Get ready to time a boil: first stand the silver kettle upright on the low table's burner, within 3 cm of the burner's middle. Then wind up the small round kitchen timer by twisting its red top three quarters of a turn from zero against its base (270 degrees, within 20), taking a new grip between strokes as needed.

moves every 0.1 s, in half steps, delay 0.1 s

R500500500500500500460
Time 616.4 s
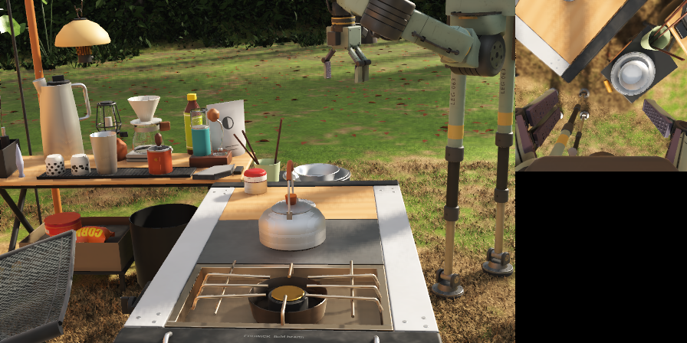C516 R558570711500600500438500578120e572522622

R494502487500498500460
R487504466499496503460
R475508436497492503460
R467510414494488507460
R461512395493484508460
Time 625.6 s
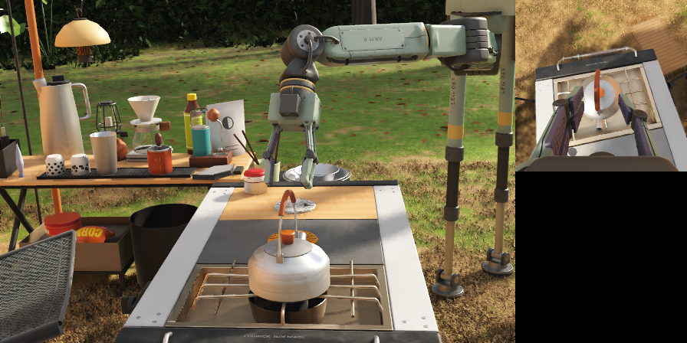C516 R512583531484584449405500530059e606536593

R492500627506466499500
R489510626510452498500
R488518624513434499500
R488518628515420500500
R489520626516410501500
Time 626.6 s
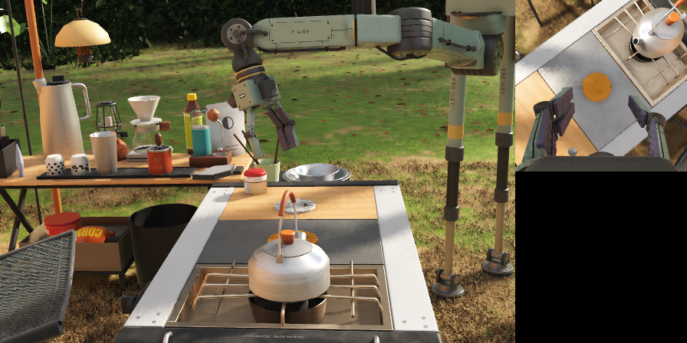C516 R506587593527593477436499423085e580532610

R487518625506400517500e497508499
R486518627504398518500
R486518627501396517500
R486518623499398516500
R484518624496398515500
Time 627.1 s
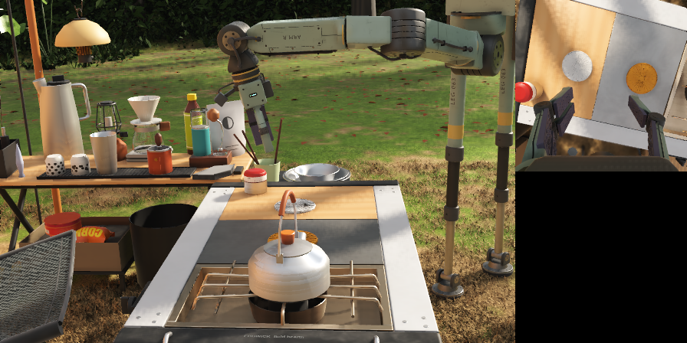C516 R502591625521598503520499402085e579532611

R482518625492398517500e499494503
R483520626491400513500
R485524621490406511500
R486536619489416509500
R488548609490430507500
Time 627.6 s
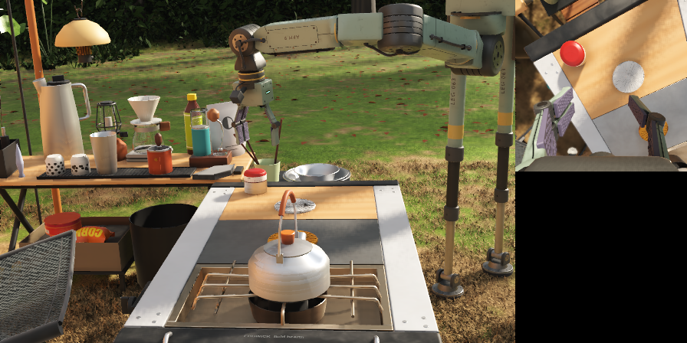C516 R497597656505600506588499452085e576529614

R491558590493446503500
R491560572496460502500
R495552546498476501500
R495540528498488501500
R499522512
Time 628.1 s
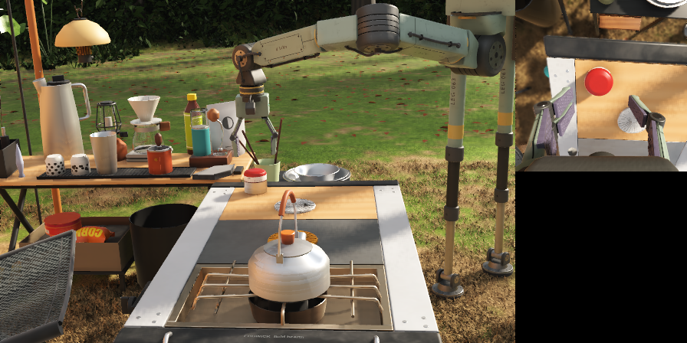C516 R495610677500600500600500495085e567531626

hold
R500500500
hold
R500502500
R500512500
R498526501
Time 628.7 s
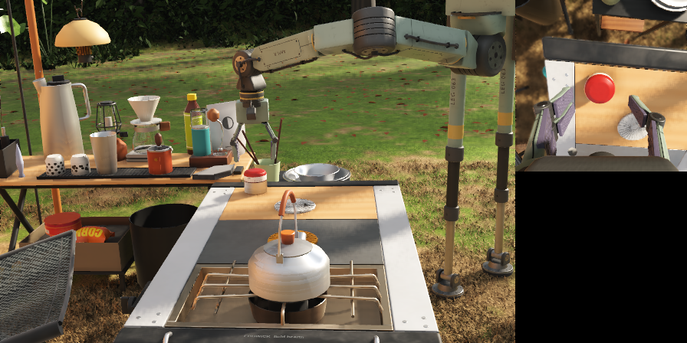C516 R494613679500600500600500496085e565532627

R498542501
R498550501
R499546503
R497536503
R500520500
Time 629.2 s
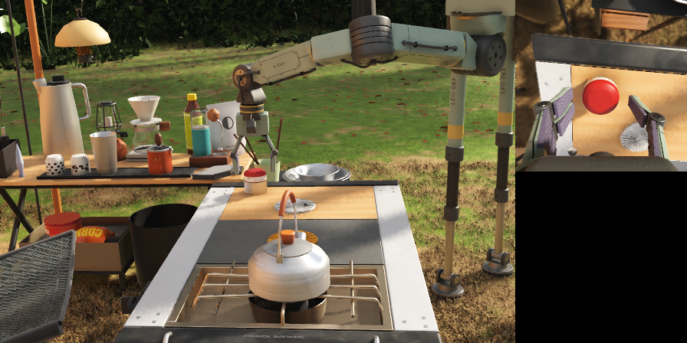C516 R494623679500600500600500496085e564537627

hold
hold
R500500500500500500460
R500500500500500500460
R500500500500500500460
hold
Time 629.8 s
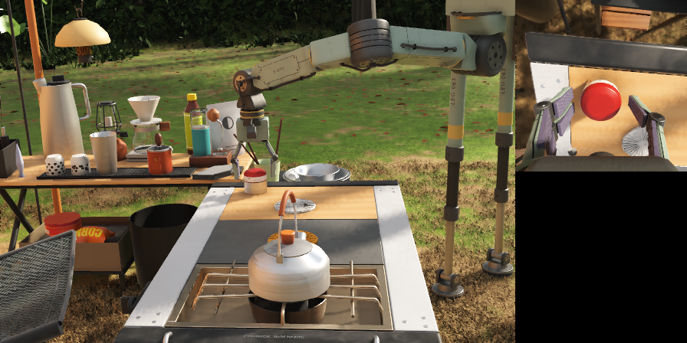C516 R494625679500600500600500496085e563538628

hold
R500500500500500500460
R500500500500500500460
R500500500500500500460
R500500500500500500490
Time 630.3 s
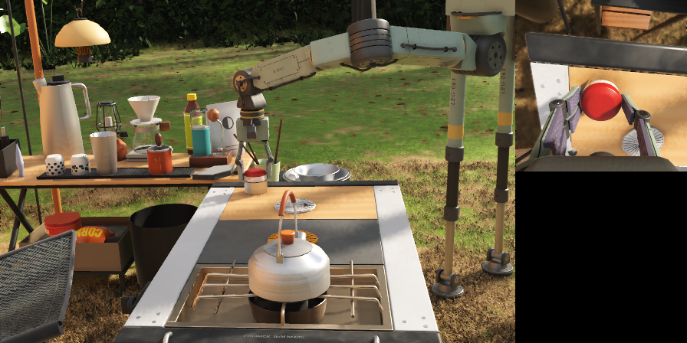C516 R494625679500600500600500496061e563538628

R500500500500500500490
R500502500500500500490
R500508500
R500516500
R500518500
hold
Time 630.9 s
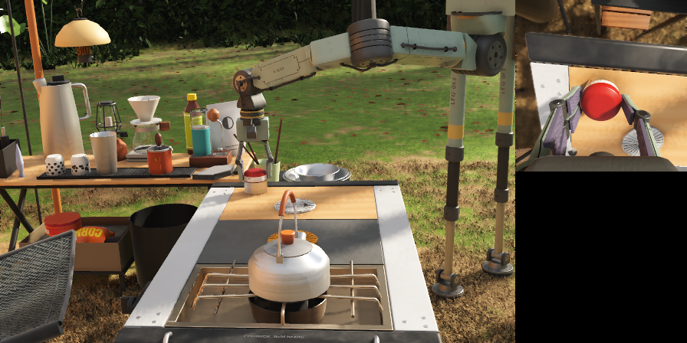C516 R494625679500600499600500496061e563539628

hold
R500518500502510499500
R500518500502522499500
R500516500500542500500
R500516500500562500500
R500516500500582500500
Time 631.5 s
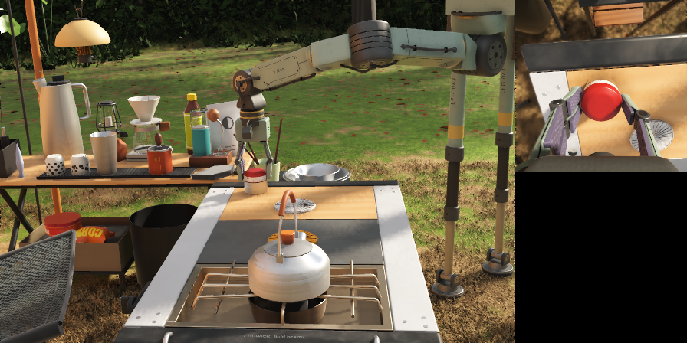C516 R494625679500600500597500476061e563539627

R500516500500598500500
R500516500500606500500
R500516500502608499500
R500516500502610499500
R500516500500608500500
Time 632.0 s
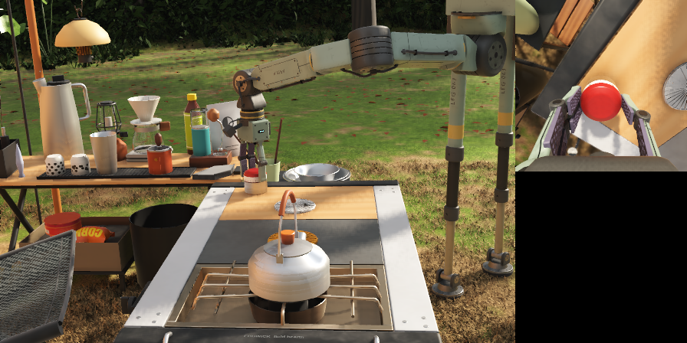C516 R494625679500600500544500410061e563542626

R500516500500606500500
R500516500500608500500
R500516500500610500500
R500516500500610500500
R500516500500608500500
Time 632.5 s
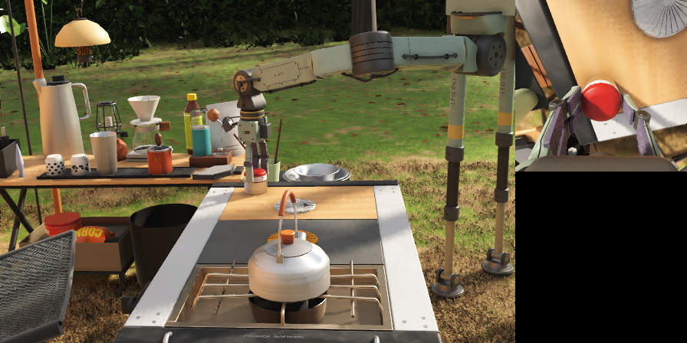C516 R494625680500600500454500411061e564544626

R500516500500610500500
R500516500500610500500
R500516500499608498500
R500516500500608500500
R500516500500610500500
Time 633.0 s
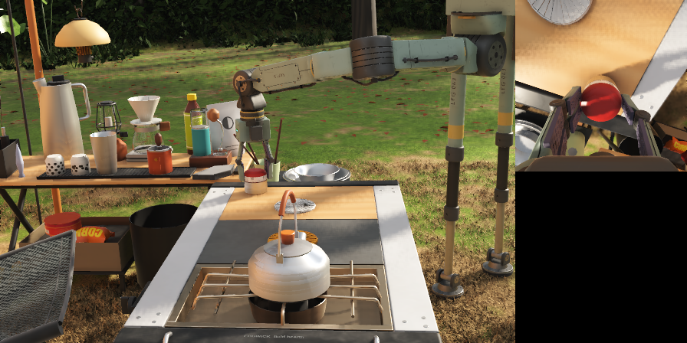C516 R494625680500600500401500485061e564546625

R500516500500608500500
R500516500500608500500
R500516500500610500500
R499516498500608500500
R500516500500610500500
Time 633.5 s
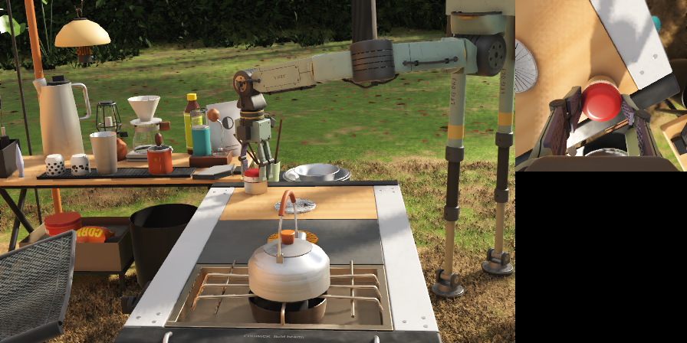C516 R494625680500600500437500578061e564548625

R499516498500606500500
R500516500500596500500
R499516498500578500500
R500516500500556500500
R499516498500536500500
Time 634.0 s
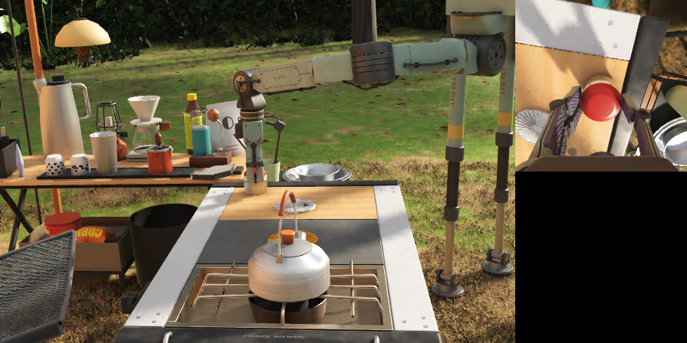C516 R494625680500600500502500600061e564549625

R500516500500518500500
hold
hold
R500508500
R500502500500500500524
R500500500
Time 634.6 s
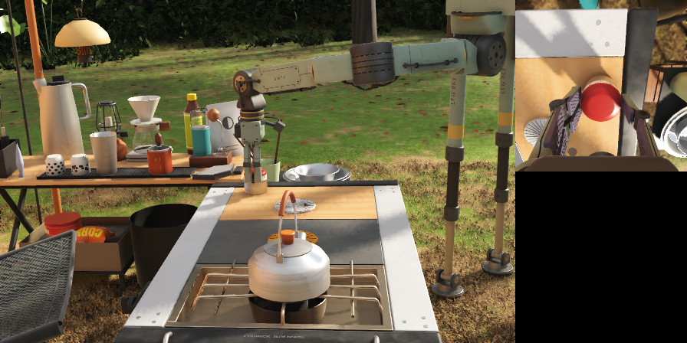C516 R494625680500600500514500599061e564549625

hold
hold
hold
hold
R500498500
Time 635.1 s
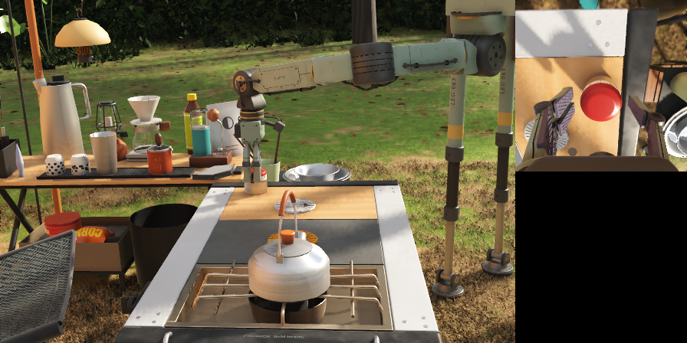C516 R494625680500600500514500599085e564549624

R500486500
R500468500
R500446500
R499430498
R498414501
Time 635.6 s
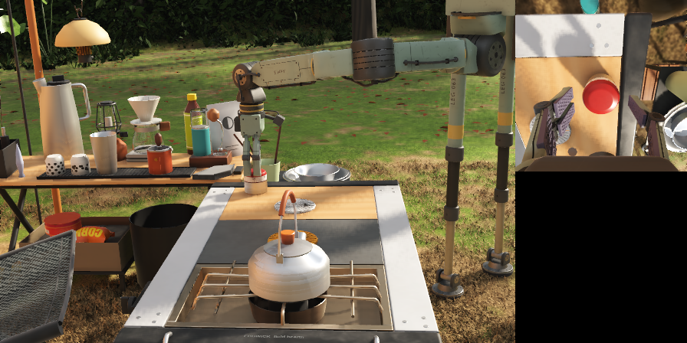C516 R494619680500600500513500599085e565546624

R500410500
R500420500
R500442500
R500468500
hold
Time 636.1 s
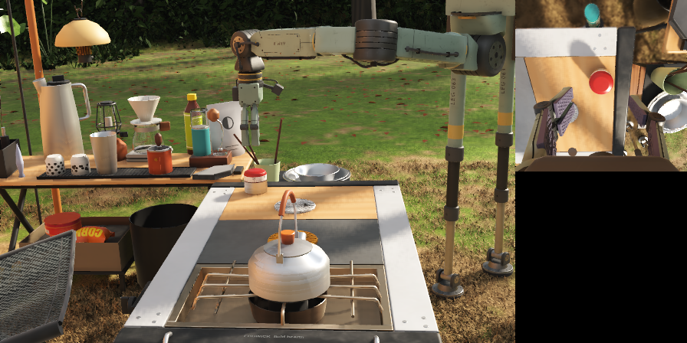C516 R494599680500600500513500599085e566536625

hold
hold
hold
hold
hold
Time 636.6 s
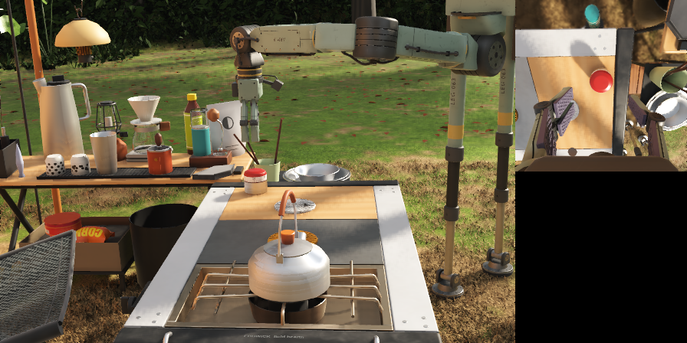C516 R494598679500600500514500599085e566536625

hold
hold
hold
hold
